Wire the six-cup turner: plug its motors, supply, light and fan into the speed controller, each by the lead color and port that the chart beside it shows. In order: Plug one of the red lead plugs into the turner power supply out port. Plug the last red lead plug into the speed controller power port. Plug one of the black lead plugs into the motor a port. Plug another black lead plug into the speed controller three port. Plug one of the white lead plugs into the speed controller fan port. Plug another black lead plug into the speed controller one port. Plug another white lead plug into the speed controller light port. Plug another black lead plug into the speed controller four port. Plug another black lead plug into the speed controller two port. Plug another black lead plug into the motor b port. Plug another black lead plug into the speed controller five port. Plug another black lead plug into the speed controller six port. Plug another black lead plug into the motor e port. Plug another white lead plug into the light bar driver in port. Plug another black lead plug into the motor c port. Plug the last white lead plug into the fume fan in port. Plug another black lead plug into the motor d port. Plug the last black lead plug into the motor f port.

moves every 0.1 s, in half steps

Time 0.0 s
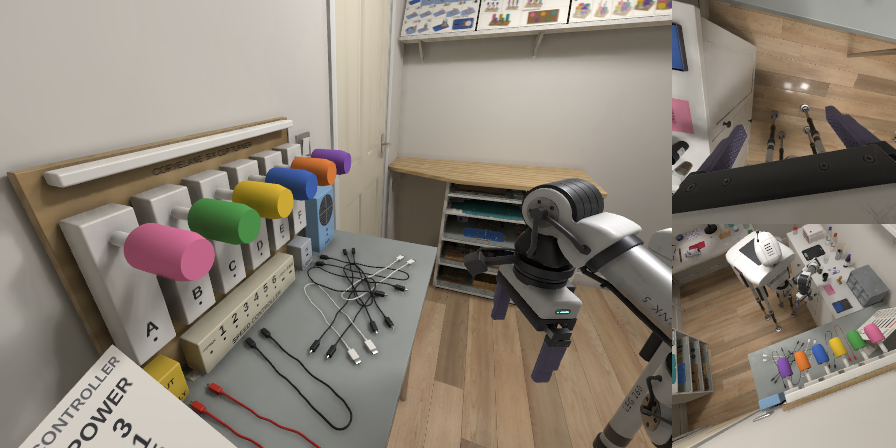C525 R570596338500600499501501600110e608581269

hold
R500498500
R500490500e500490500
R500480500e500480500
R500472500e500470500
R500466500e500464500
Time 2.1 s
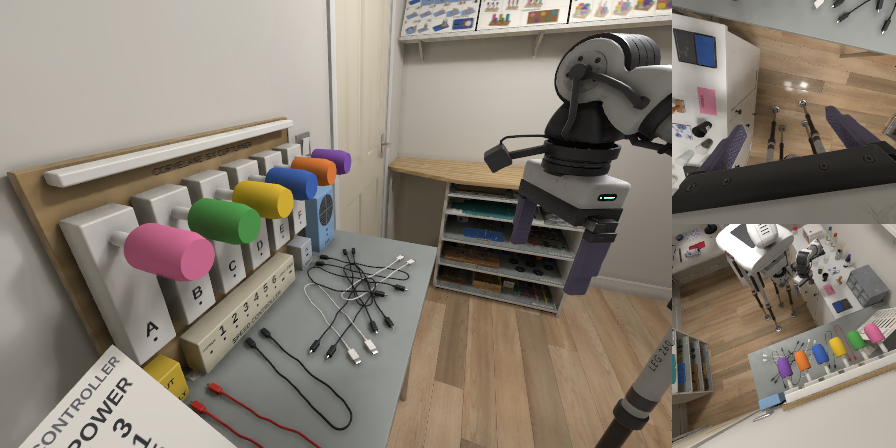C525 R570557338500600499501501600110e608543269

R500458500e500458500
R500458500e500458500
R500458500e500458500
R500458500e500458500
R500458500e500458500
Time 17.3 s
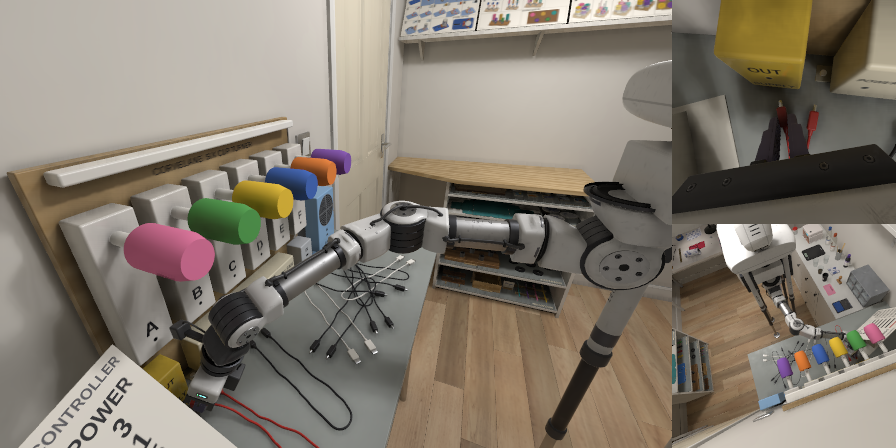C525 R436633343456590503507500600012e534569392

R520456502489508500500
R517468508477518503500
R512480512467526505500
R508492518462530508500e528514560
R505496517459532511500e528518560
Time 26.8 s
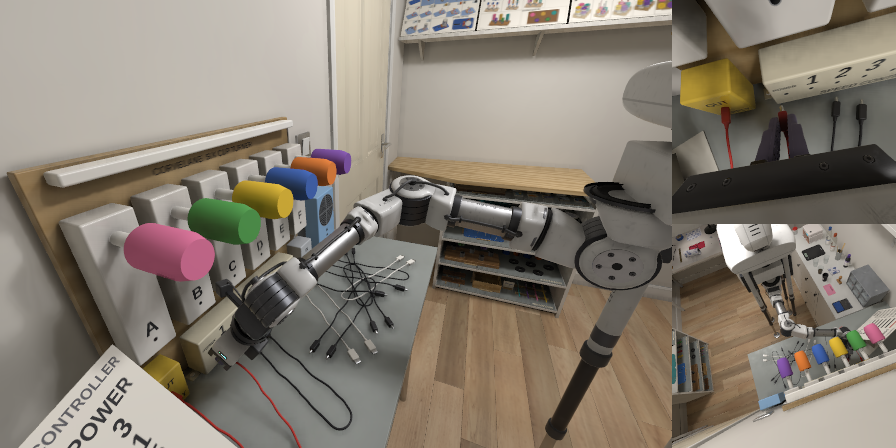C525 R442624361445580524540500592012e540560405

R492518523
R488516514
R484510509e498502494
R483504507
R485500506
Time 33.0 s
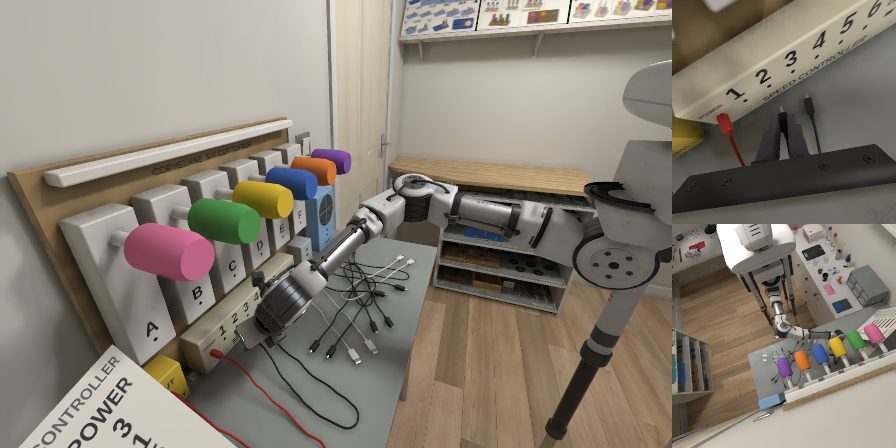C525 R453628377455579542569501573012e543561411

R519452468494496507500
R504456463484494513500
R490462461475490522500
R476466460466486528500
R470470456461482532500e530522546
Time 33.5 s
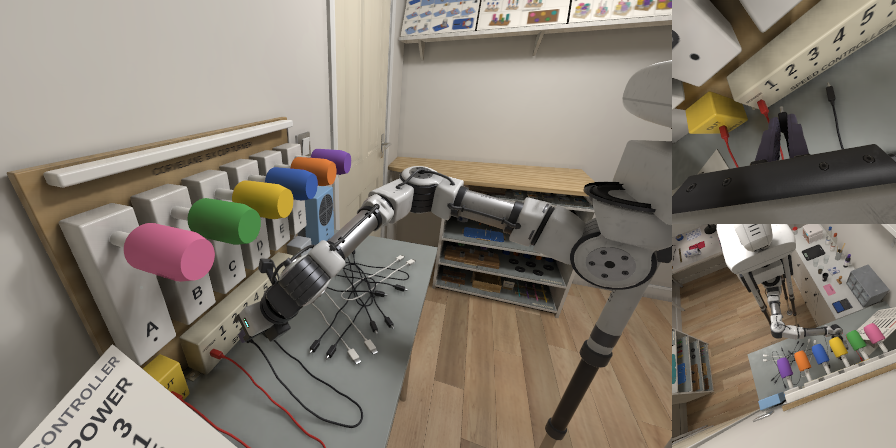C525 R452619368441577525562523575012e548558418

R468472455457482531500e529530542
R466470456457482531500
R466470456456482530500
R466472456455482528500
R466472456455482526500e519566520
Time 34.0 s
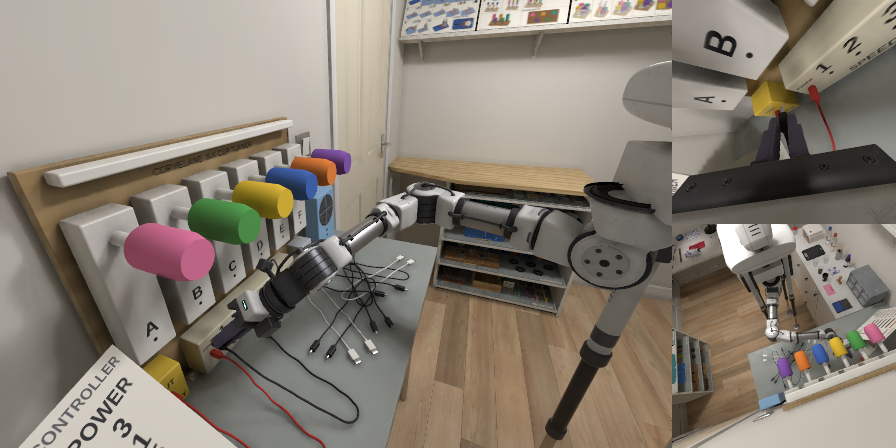C525 R443610355420558483536568563012e554570427

R469474457455482526500e513562510
R474478465461486521500e511558504
R480482474471490514500
R487490486484494509500
hold
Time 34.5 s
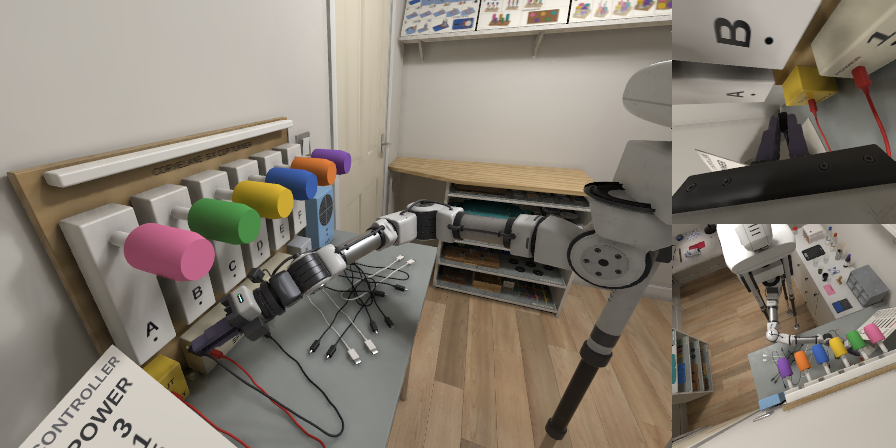C525 R437605348416539462520587546012e556582428

hold
hold
R496494495
R489488494
R483480490499498498500
R480476489
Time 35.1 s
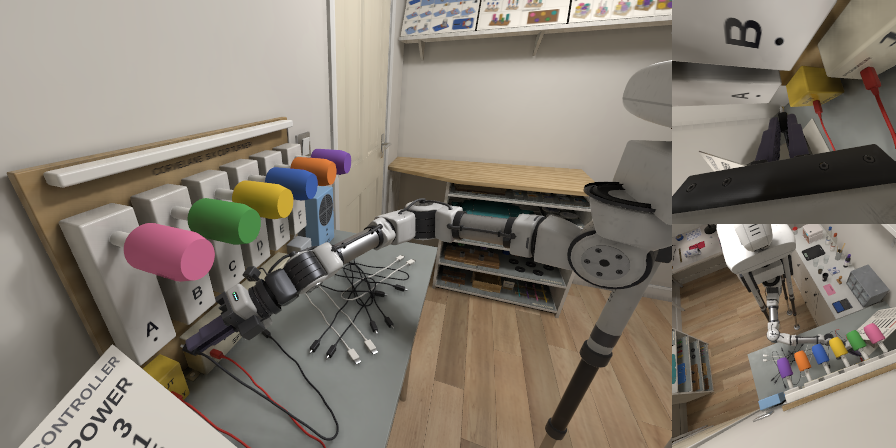C525 R435603347417540462520587546012e554580426

R477474488
R476476491500498500500
R478480494
R481484497e488478488
R483492501e492484491
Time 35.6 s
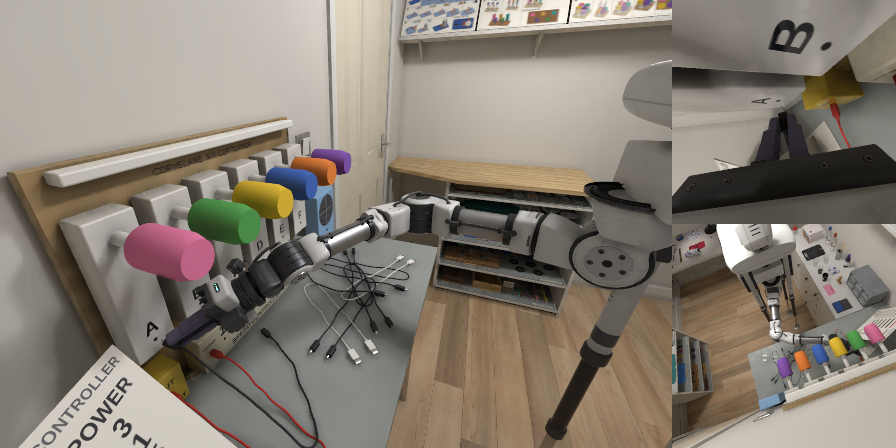C525 R430598345417540460520587546012e550574422

R484496503e495486493
R485500506
R484500509
R483498507
R482498508
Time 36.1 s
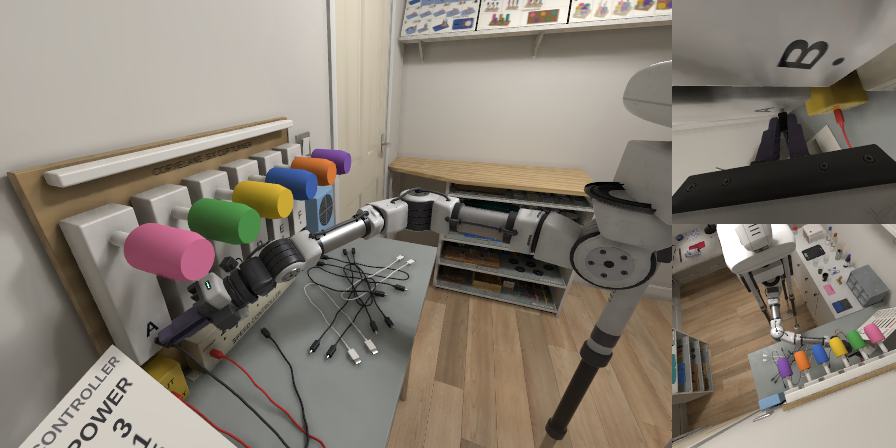C525 R426597346418541460520586546012e549572420

R480498509
R480498509
R485498506
hold
hold
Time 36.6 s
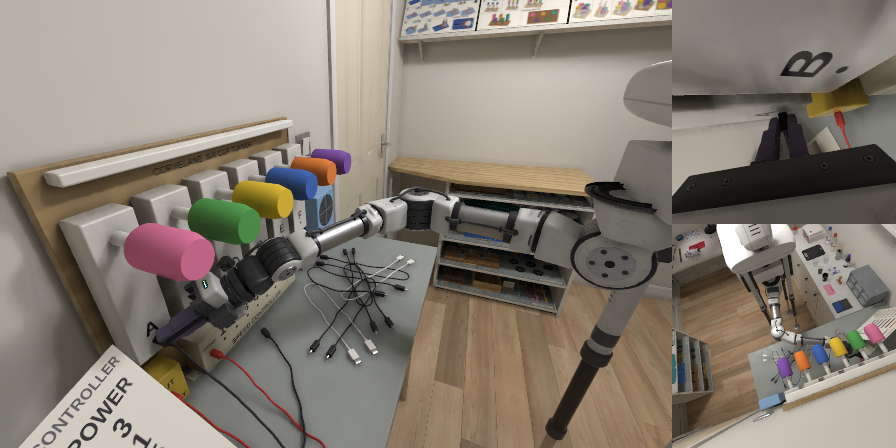C525 R425597346418541460521586546012e548571420

R494498502
R502500499
R504500498
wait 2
R502498499500500500513
R500498500
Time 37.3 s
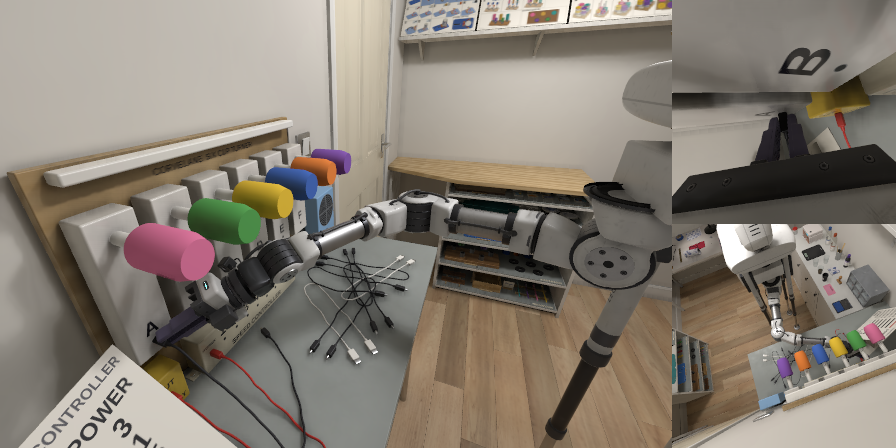C525 R425597346417540461520587546012e548573420

hold
hold
hold
R500502500
hold
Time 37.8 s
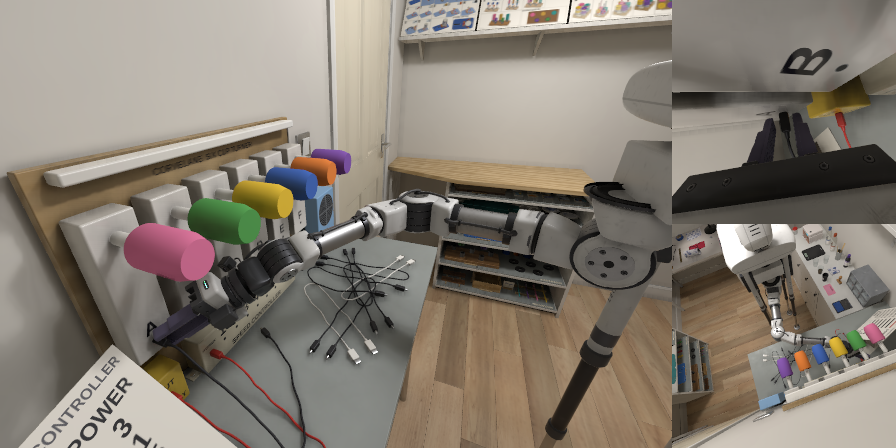C525 R425597346417540461520587546025e548572420

hold
hold
R515496504
R533492506502500499500e518492527
R554490505507502497500e527488532
R572494502515504494503e530482535
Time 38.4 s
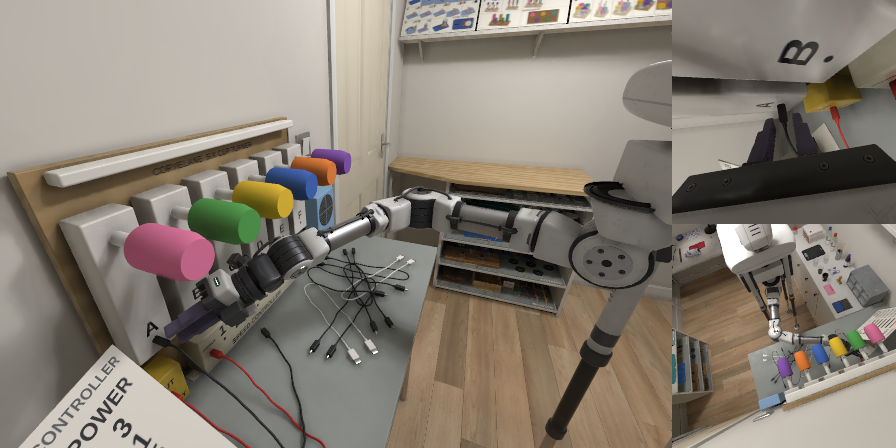C525 R432596347417541462521585548025e552571424

R587506504523508488500e529472531
R592518513532512484500e522452521
R589532529541516478500e520438516
R583544547546518476500e513434505
R577554563545518474500e512440502
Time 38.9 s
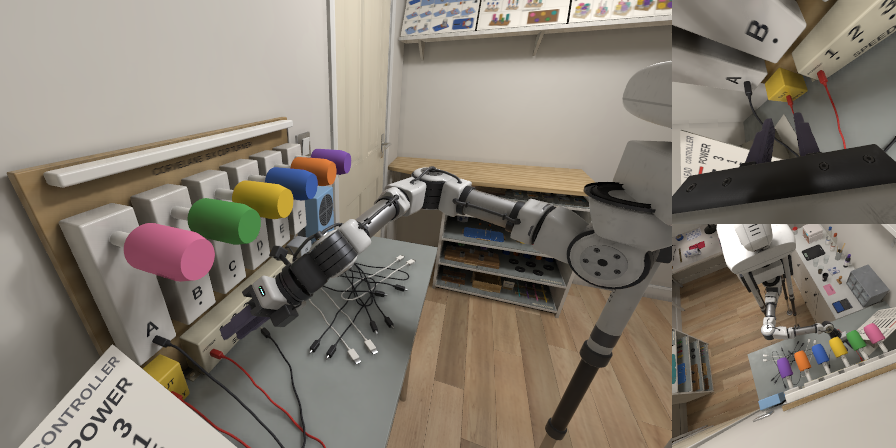C525 R453600351421559483536567565028e558560430

R568564573544518470500e507448497
R552570582545518468500e497460488
R536572585545518468500e487470480
R512568584541518469500e473486468
R491560580537516469500e464498461
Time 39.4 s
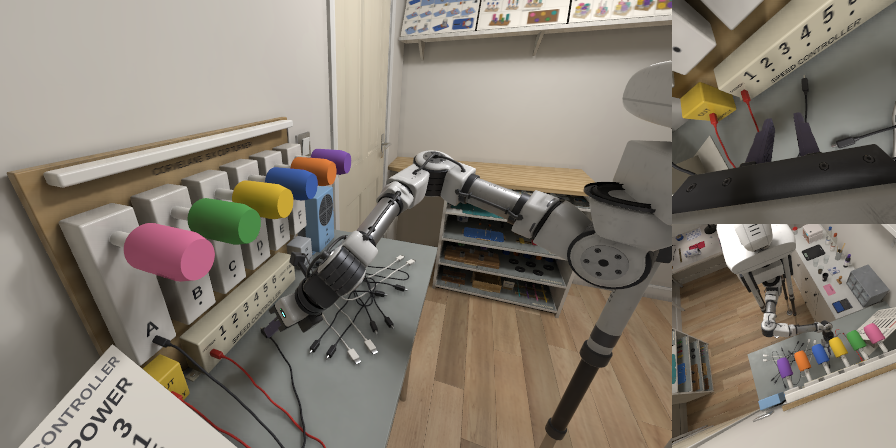C525 R466619374441577525561522576028e556551426

R477546564528514475500e463504459
R474530546521510482500
R482514523513506490500
R494504507505502496500
R500500500
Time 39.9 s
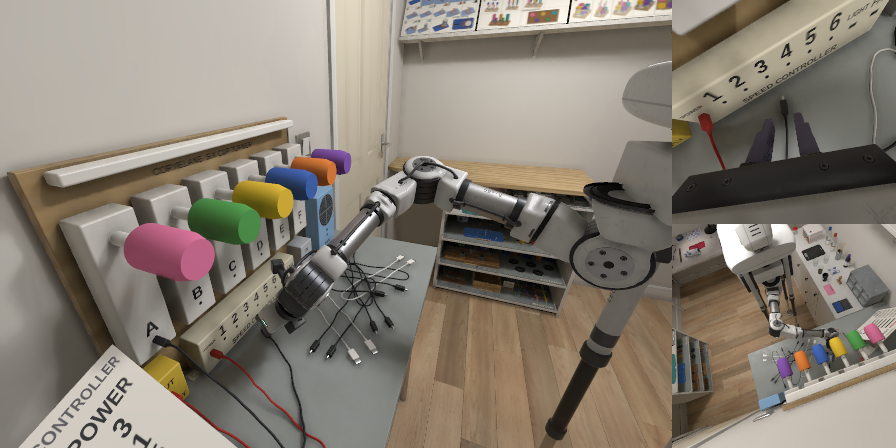C525 R461626384455579542568500573028e550553419

hold
R498502501500500500497
R492512506500504500497
R486524513500506500500
R482534519500508500500
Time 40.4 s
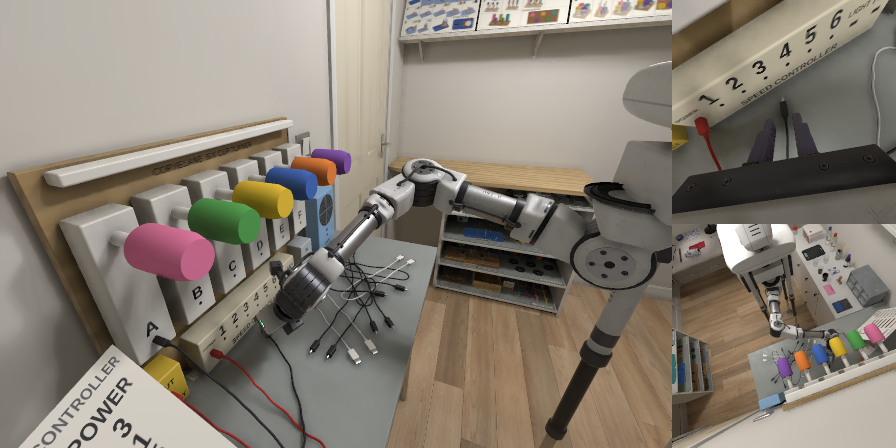C525 R460629385456579543570500572025e549555418

R481536521500508500500
R483532516500506500500e489518489
R484526513
R489520511
R493516509
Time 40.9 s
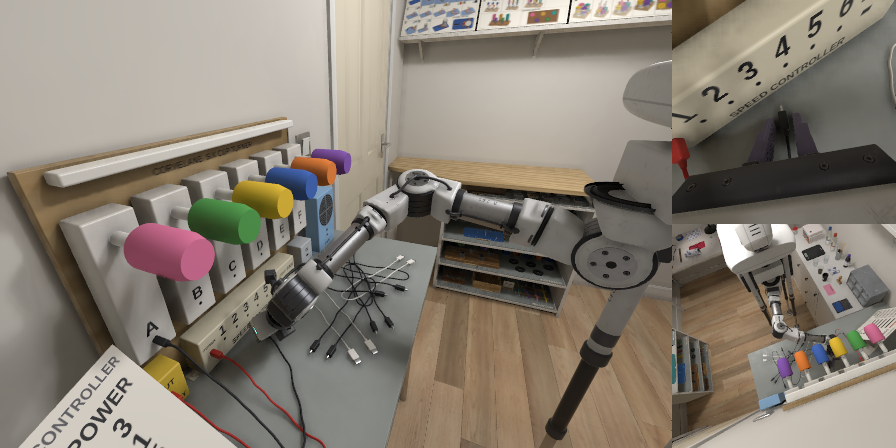C525 R456637389458579545573500568025e546560416

hold
hold
hold
R500500500500500500475
hold
hold
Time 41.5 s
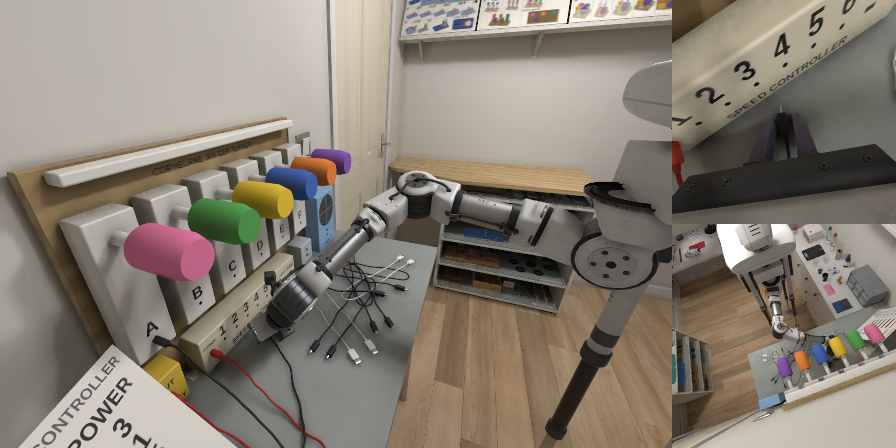C525 R455638390458579545573500569018e546561416

hold
hold
hold
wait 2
R504490494
R512478486
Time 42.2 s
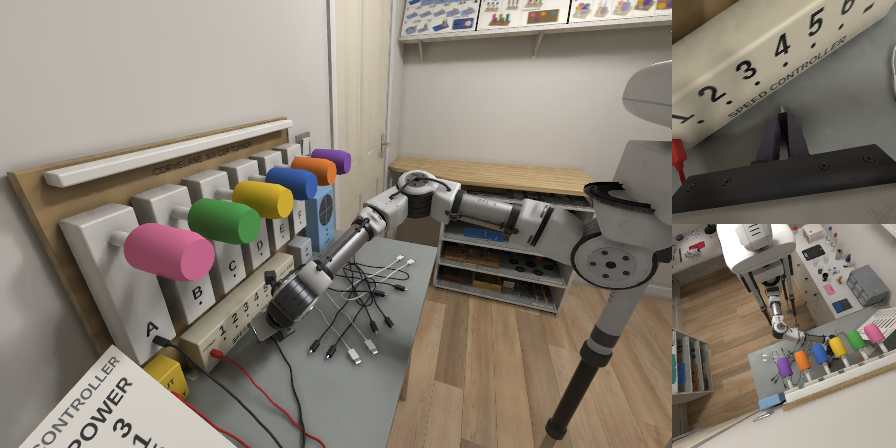C525 R456636389458579545573500569012e546560416

R520464481
R523456477e507466501
R523452477500498500500
R522450480500494500500
R515456496500486500500
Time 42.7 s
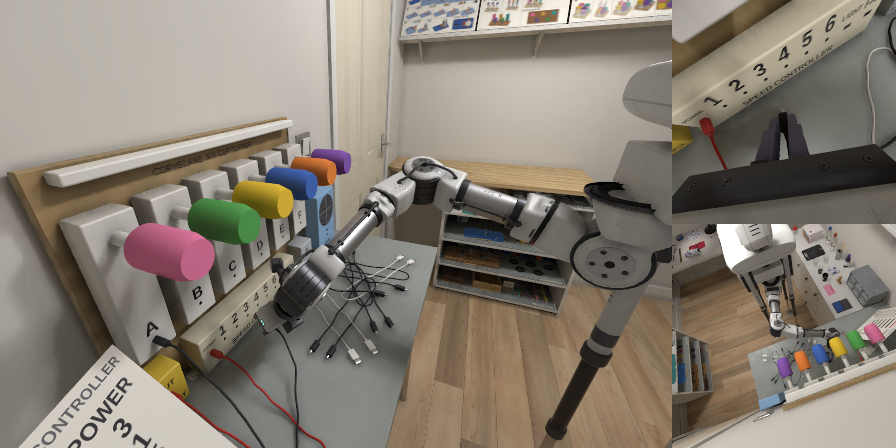C525 R462624384456579543570500571012e549553418

R509466516500474500500
R497478538500464500500e550478550
R490492552500458500500e553488553
R486502549500462500500e546498546
R486508539500470500500
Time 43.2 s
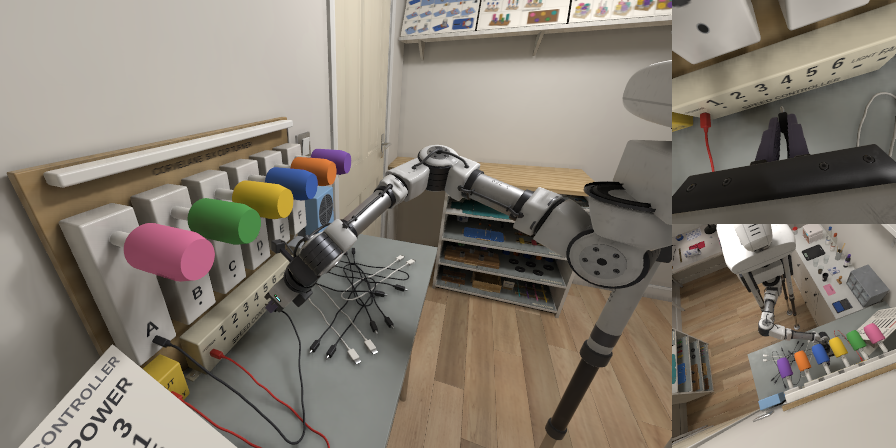C525 R461621393446579529547500588012e560549429

R491506519500482500500
R497502508
hold
hold
hold
R492506492
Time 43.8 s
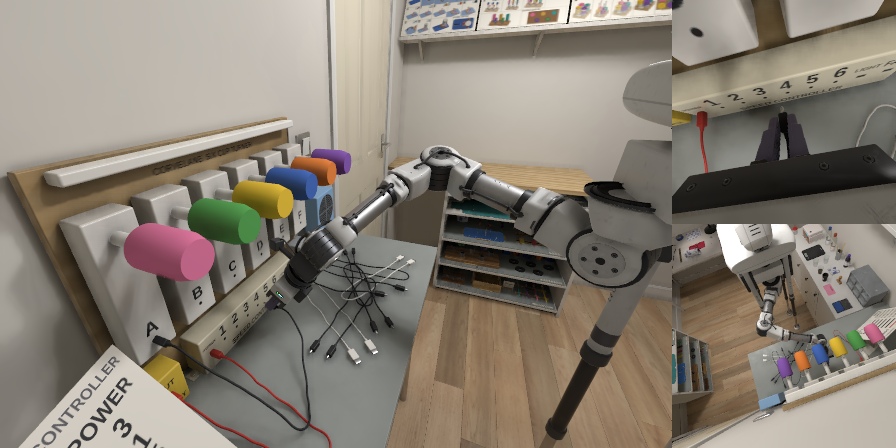C525 R459622395443579525540500592012e563549432

R482510484499500498500
R473516479
R469520478499500498500
R472524486499500498500
R477522497e483514486
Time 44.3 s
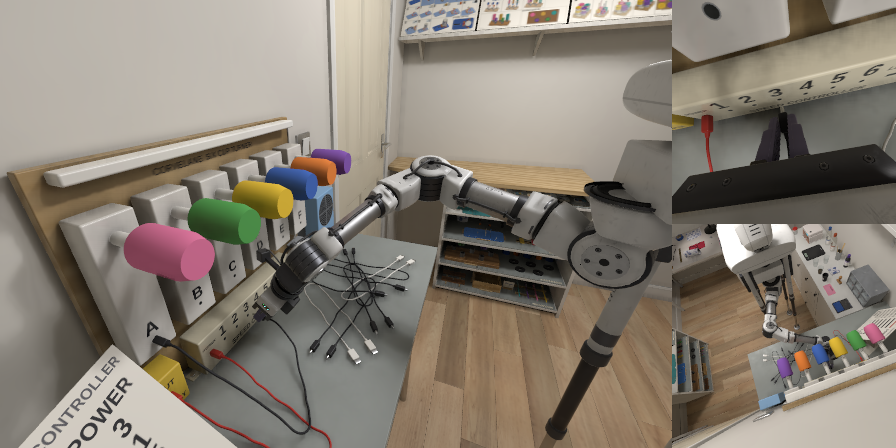C525 R453626391445580524540500592012e556554427

R480514504e489508489
R483508507e493508494
R483504507e493506494
R483500507
R482502508
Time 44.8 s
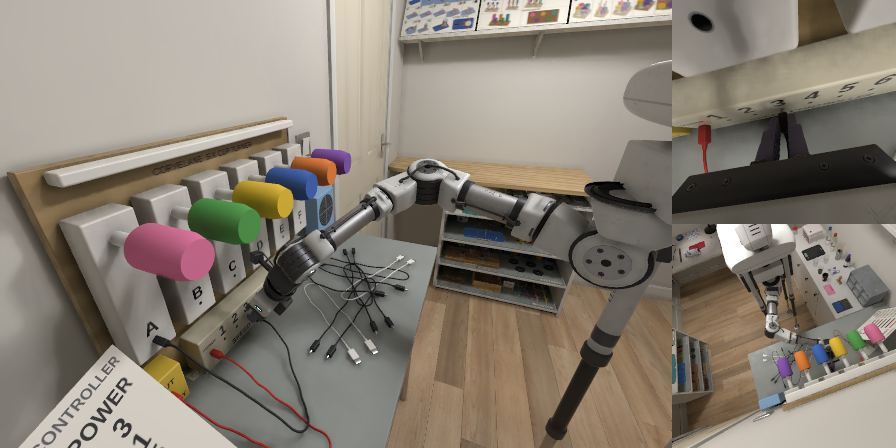C525 R449628392446580524540500592012e554556425

R480502509
R478502509
R478502509
hold
hold
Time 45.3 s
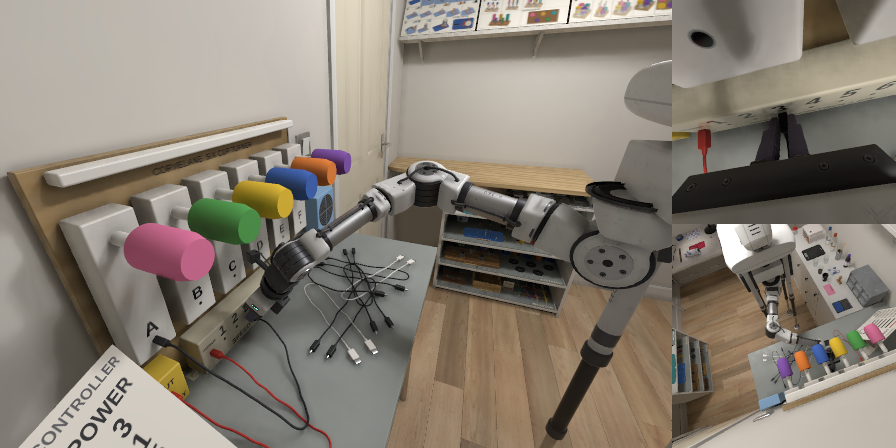C525 R447628393447581524540500592012e553557424

R493500503
R502500499
R504500498
hold
hold
R502500499500500500513
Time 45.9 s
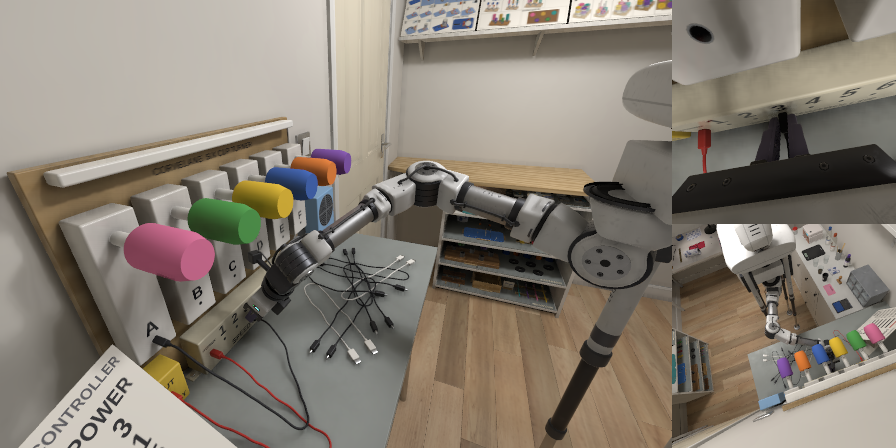C525 R447628393445580524540500592012e554557425

R500500500
hold
hold
hold
hold
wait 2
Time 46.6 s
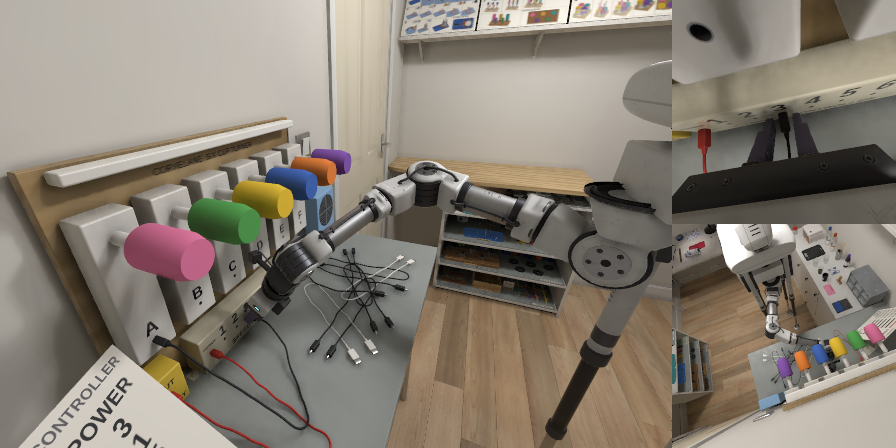C525 R448628393445580524540500592025e554557425

R509488496
R520476491499498498506e511474506
R537468489499486498500
R551472487499474498500
R562482487498460496500
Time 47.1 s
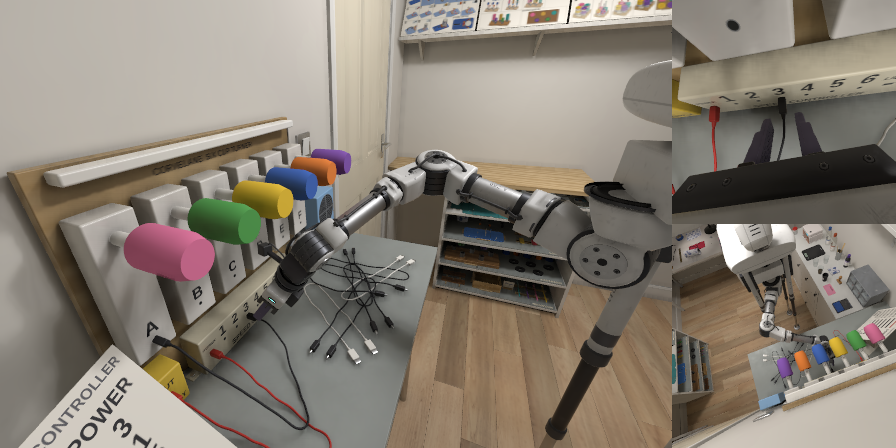C525 R456622390443581516528500596031e559551429

R564490488500448496500e568482552
R565496490500442496500e571484548
R565500490500440496500e569492544
R563502490499440494500e566504542
R562502493499440494500e559510536
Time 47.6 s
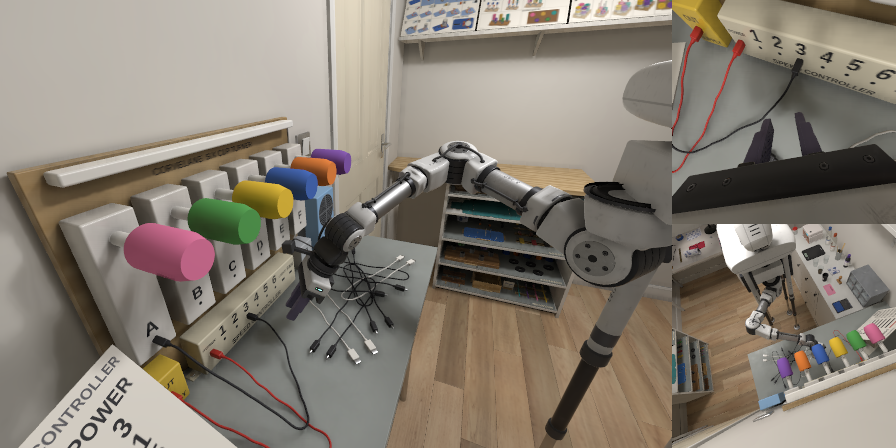C525 R472621388445583490481499598031e577549442

R559504495500440496500e553520532
R558504493500438496500
R558504493502440495500
R558504493502440495500
R560506492503440497500e527544517
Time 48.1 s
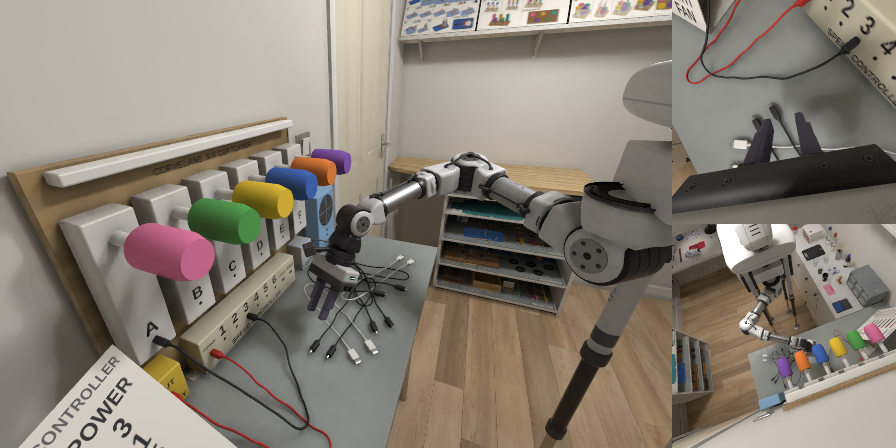C525 R489622386463585463429500570031e589557449

R562508493503440497500e520536511
R561508491505440496500e514528507
R560510492505440496500e506526504
R558506493504440498500e501524502
R554506494504440498500e496518500
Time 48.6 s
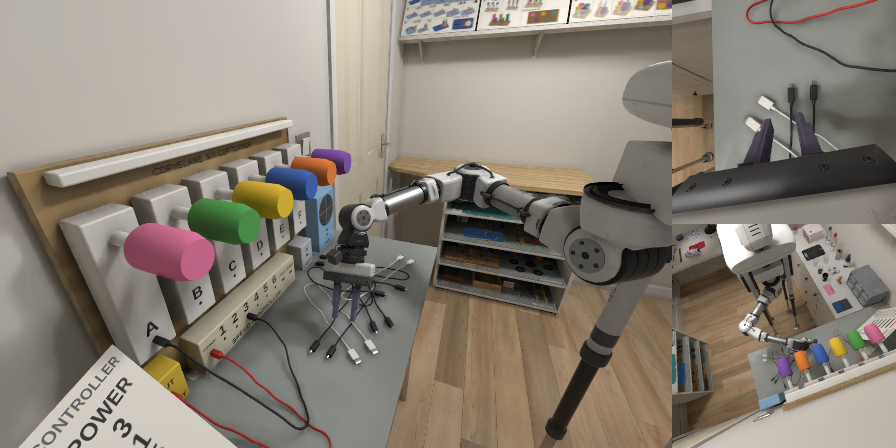C525 R505624384488587453403499523031e592565451

R549504497506440498500
R543504499506440498500
R535504500504442500500e480506493
R526508504504444500500e475504491
R514510507504452500500e471502488
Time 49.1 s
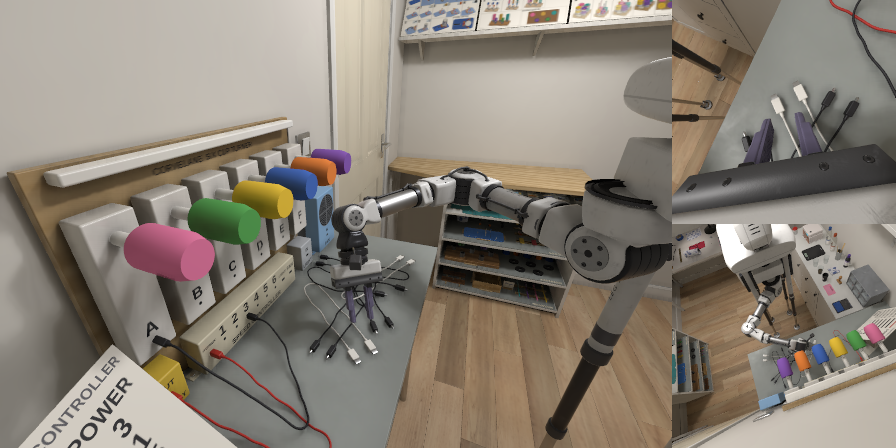C525 R514625384511589456403500475031e588568450

R507512506504462500500e474504489
R502508504502480499500e487502495
hold
R500502500500500500500
hold
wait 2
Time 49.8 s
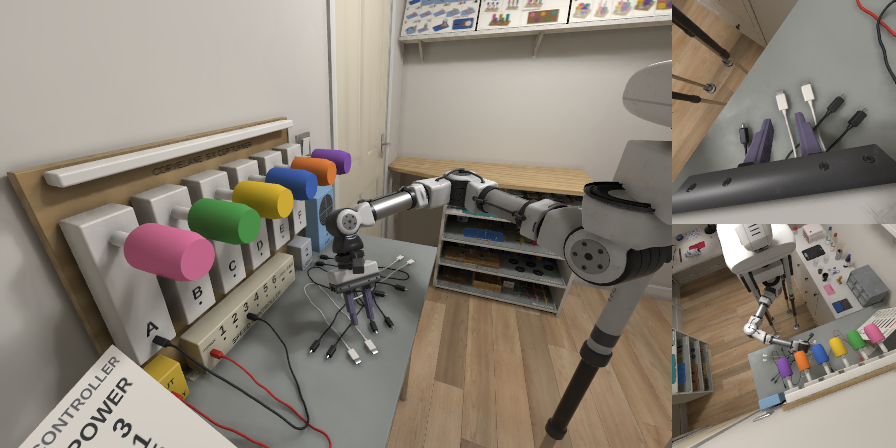C525 R515626385518590460409500459031e585568448

R504510494492498497500
R508522488483496492500
R509534481478494490500
R510538478478494490500
R512536477483496492500
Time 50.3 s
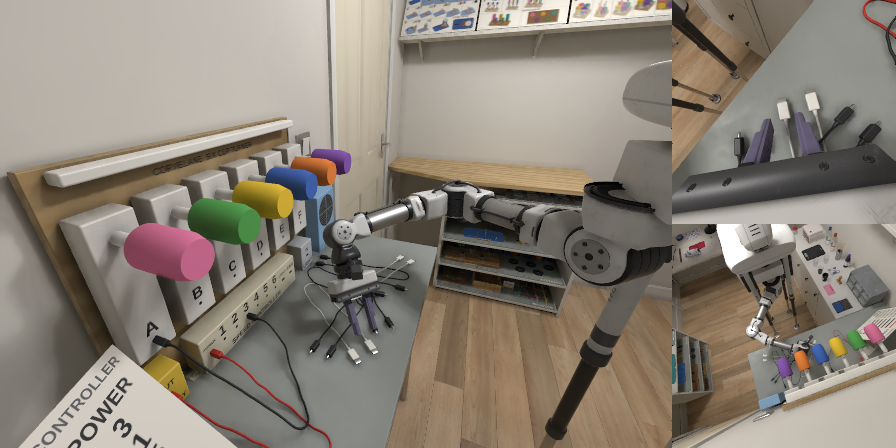C525 R516632382525582449410500456031e584578448

R511530480489498494500
R508522483e499512498
R504516489
R502508495
hold
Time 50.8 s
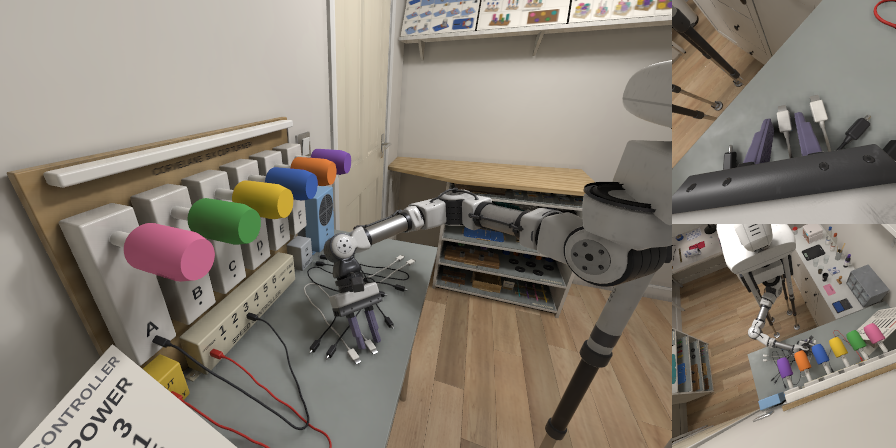C525 R518638378528579445411500455031e583582447

hold
R500500500500500500469
hold
hold
hold
hold
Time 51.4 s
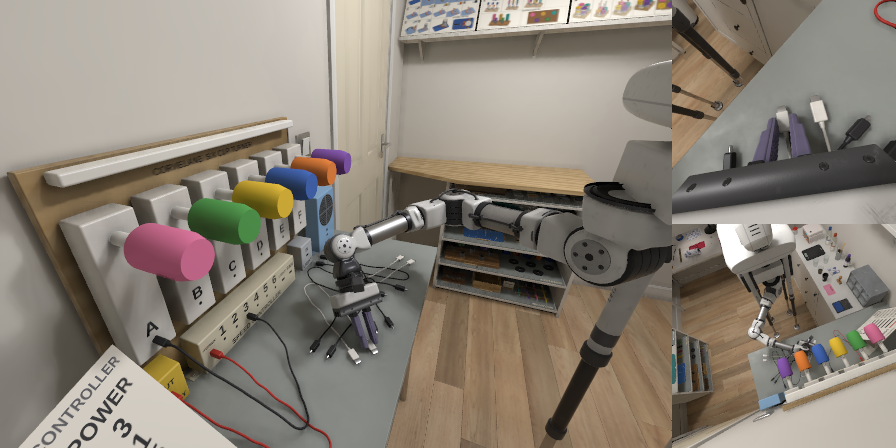C525 R518638378528579445411500455016e583582447

hold
hold
hold
R498484505500502500500
R497464508500504500500
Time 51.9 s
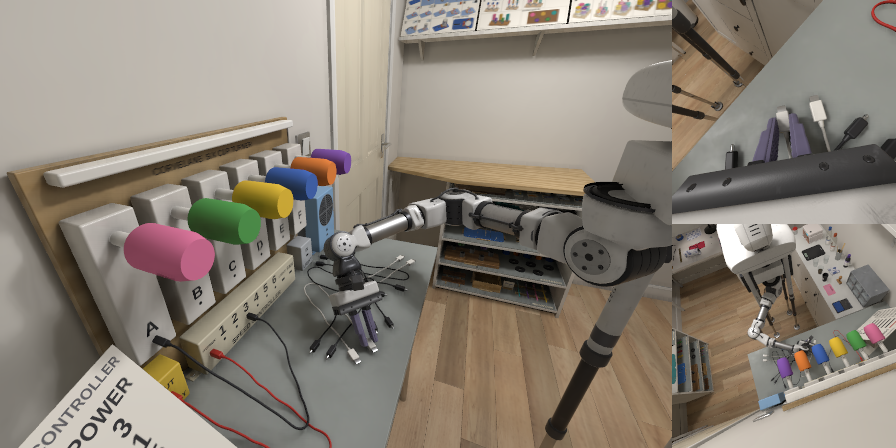C525 R518636379528579445410500456016e584582447

R498446512500514500500
R500434511500528500500e536468517
R501428513500542500500e556462524
R500428515500552500500e567456526
R492434523498558501500e570458522
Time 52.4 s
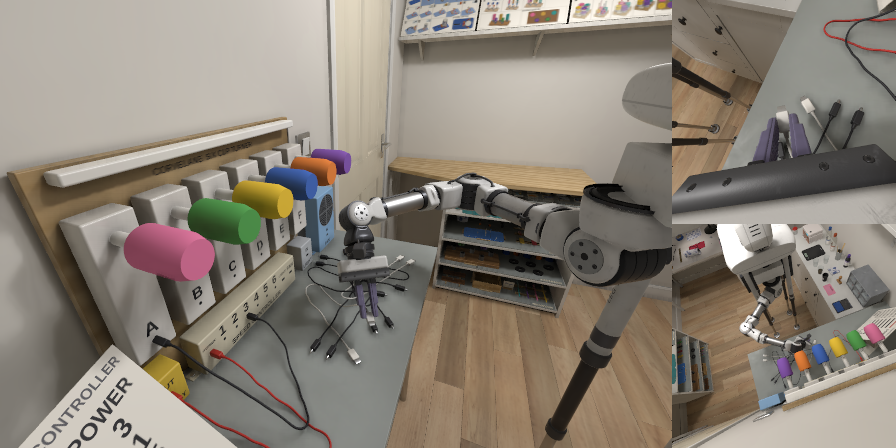C525 R518619382507579439401500488016e595573452

R482436529498560501500
R472444536498560501500
R466456543500560500500e544462505
R457462547500560500500e538458503
R453470548500560500500e530454500
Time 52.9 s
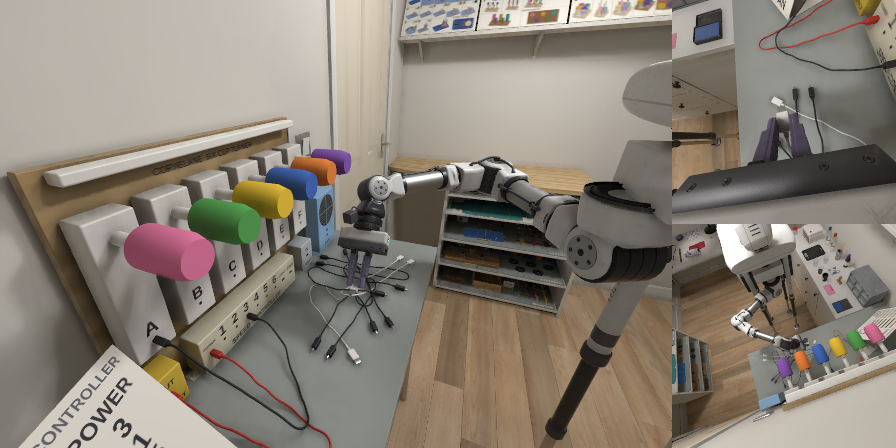C525 R509606393474579444409500542016e608562454

R450480552500560500500e523452497
R448486552500560500500e515448494
R446494551501560502500e507444491
R445502550501560502500e496438486
R445508550500560500500e484440483
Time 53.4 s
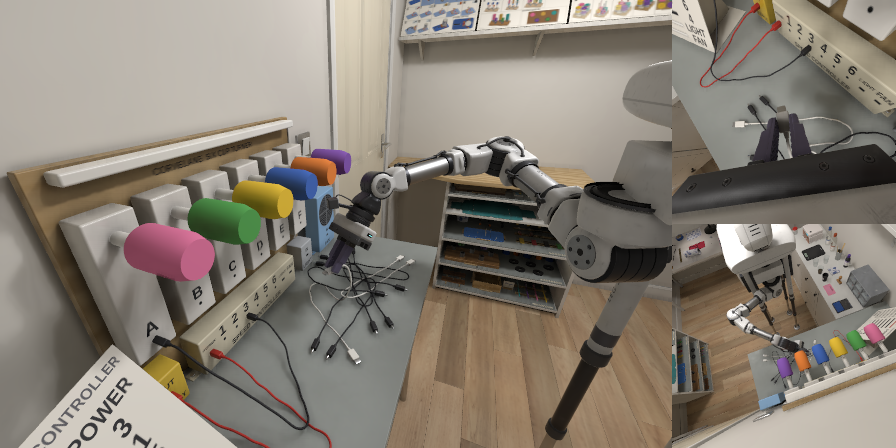C525 R495604406449579466445500583016e611548452

R446512547500560500500e474458485
R446520547501560502500e465480489
R446528543501560502500e454490489
R447536540500560500500e447514494
R450542536502562499500e438522492
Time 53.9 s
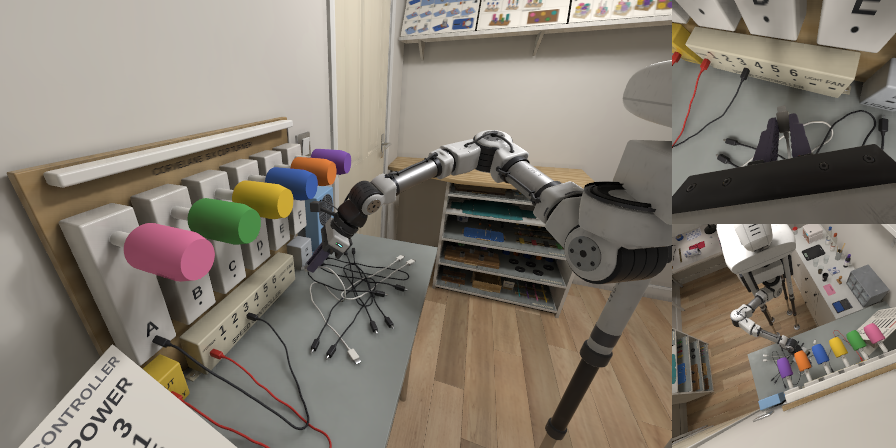C525 R481611417439579497496501600016e601544450

R453548533502562499500
R458552529502558499500
R466546521500550500500
R476538515503538501500
R488522507502522499500
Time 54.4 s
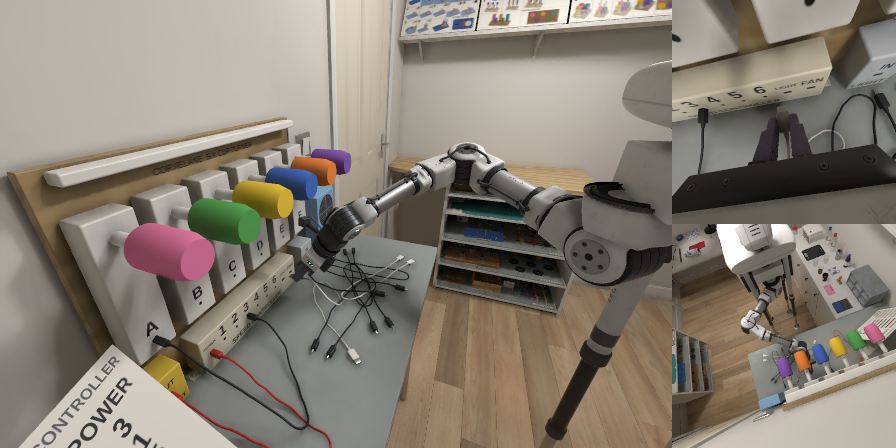C525 R472622423443579524539500592016e585551446

R497508503
hold
hold
R501504513e505498502
R504506524501500502500e511498504
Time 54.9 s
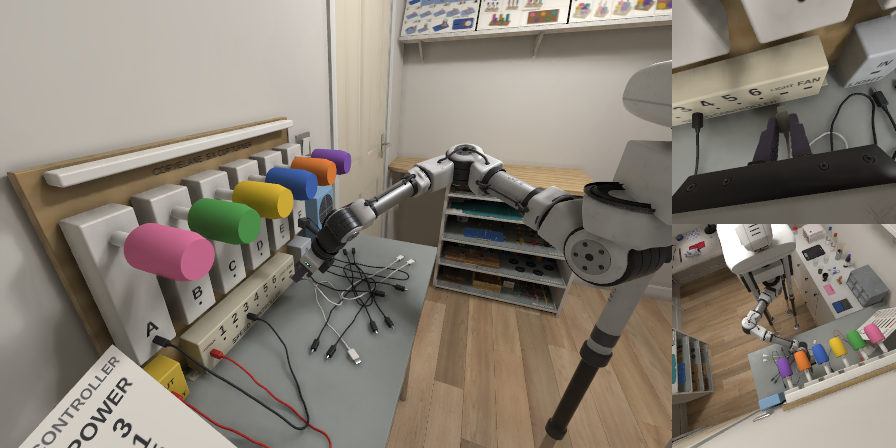C525 R472622424444579525540500592016e584551446

R508508538e519502509
R508510544e522506510
R504514546e519508509
R501518539501500502500
R495518528
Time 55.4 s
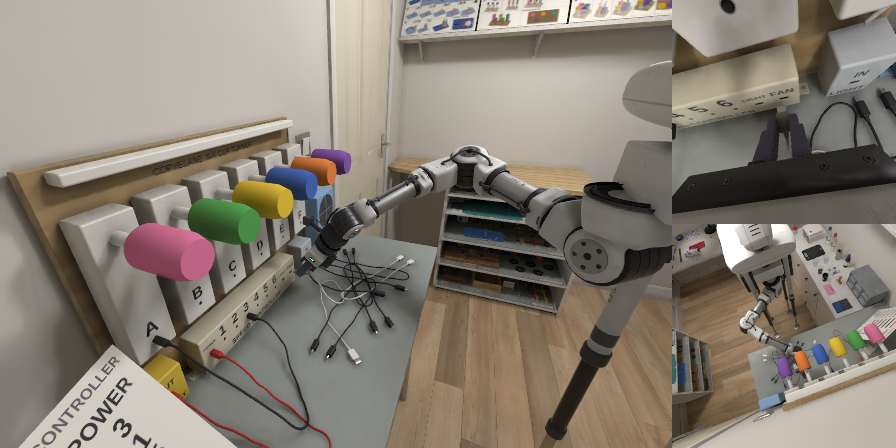C525 R473626435443578525540500592016e588553448

R489518520
R485514511
R483508507
R483504507
R483500507
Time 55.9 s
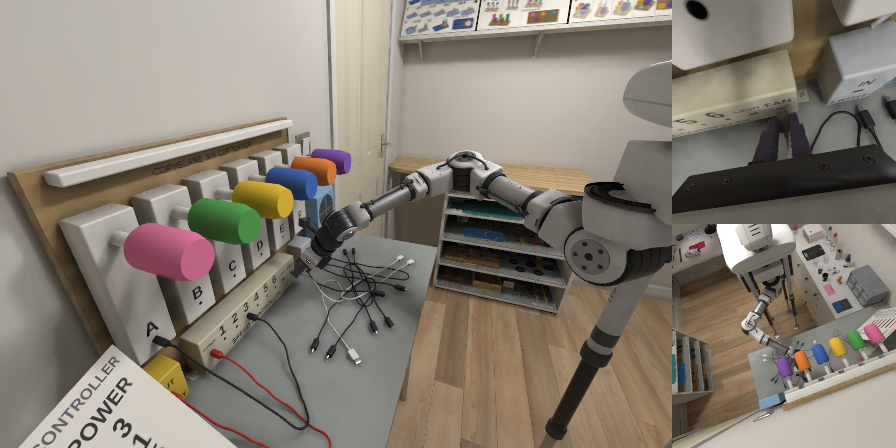C525 R469628438443578525540500592016e586556448

R482502510
R479502511
R479502511
R482502510
hold
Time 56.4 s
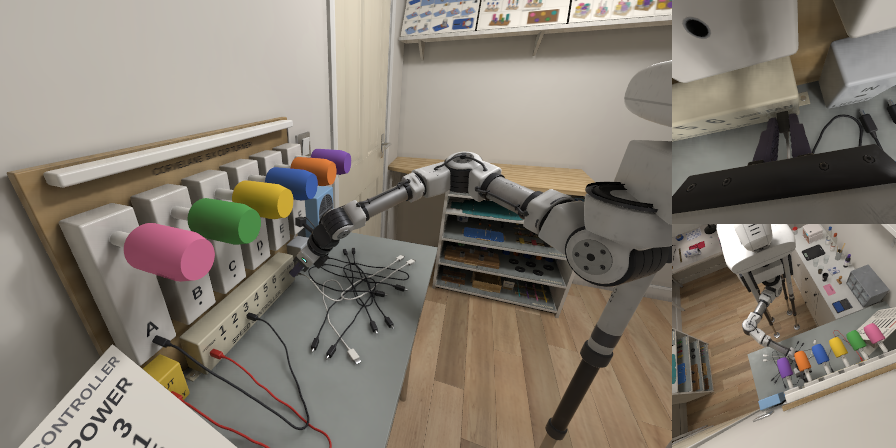C525 R468628439444579524540500592016e584557447

hold
R488502507e495498498
R493502505e502492499
R498502501e503498501
R502500499
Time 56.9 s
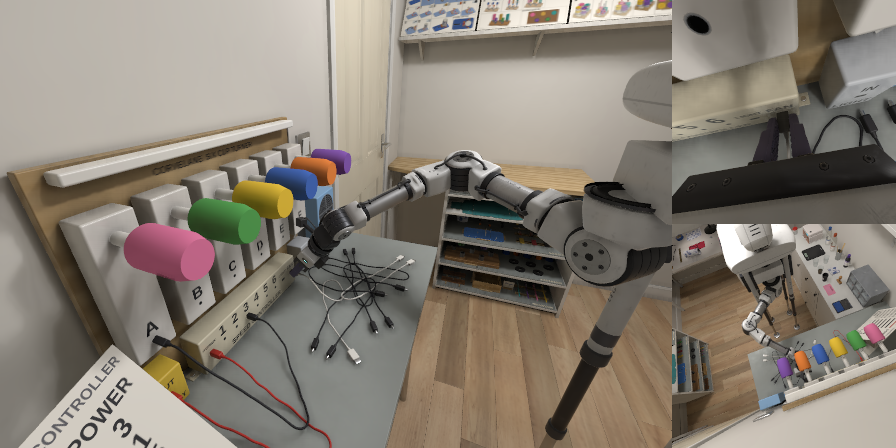C525 R468628439443578525540500592016e584556447

R504500498
hold
hold
R502500499500500500513
R500500500
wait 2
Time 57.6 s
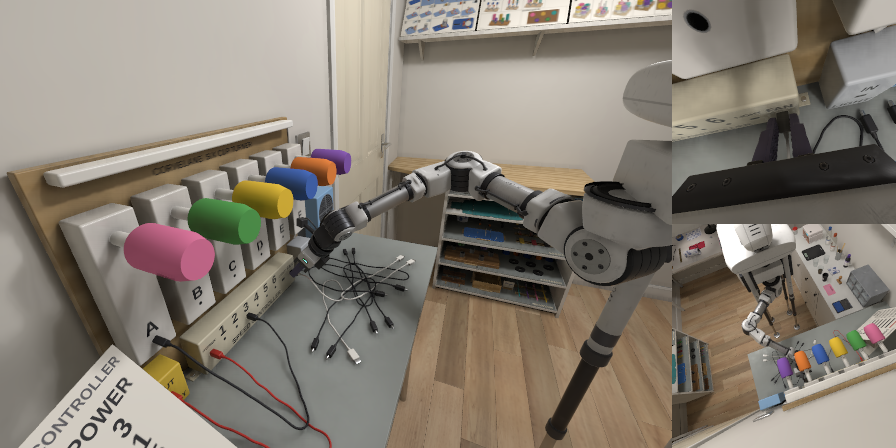C525 R468628439442578525540500592017e585556447

hold
hold
hold
hold
R509488496
R518476492499496498500
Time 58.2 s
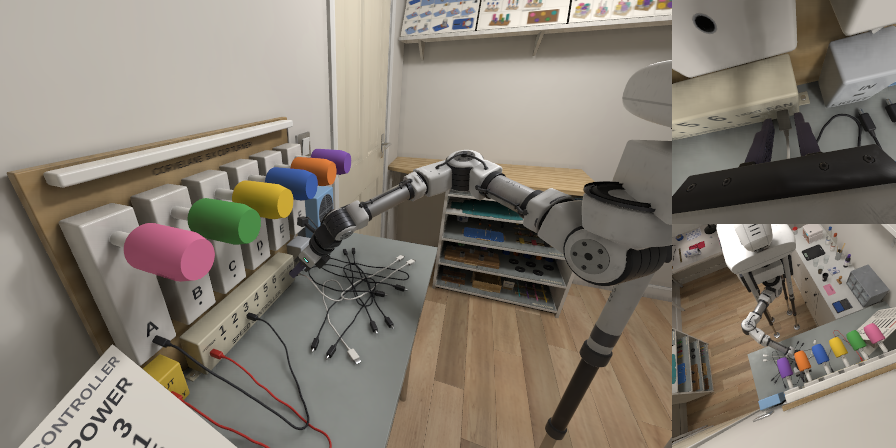C525 R469627438442578525540500592029e585556447

R528468490499486498500
R532470488499474498497
R535478490498460496500e550474511
R537488489498450494500
R541494489500444496500
